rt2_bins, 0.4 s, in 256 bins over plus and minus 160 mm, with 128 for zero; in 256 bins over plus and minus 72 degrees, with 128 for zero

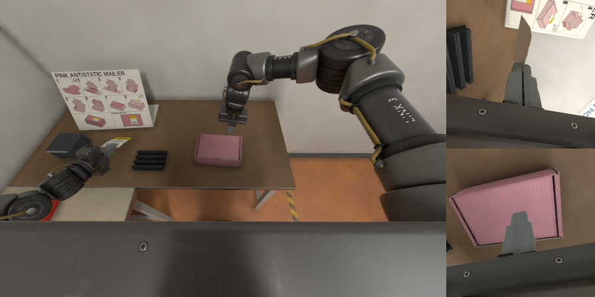R 557 -28 962, 5 10 -99, -8 -99 -10, 0. L 460 453 969, 91 -14 -39, 39 -1 92, 0. Base. Head 0 58. Camera 119 1 1498, 53 0 -85, 0 -100 0

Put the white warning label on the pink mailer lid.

0 128 128 128 128 128 128 255 135 38 123 129 125 127 251 128 128 128 128 128
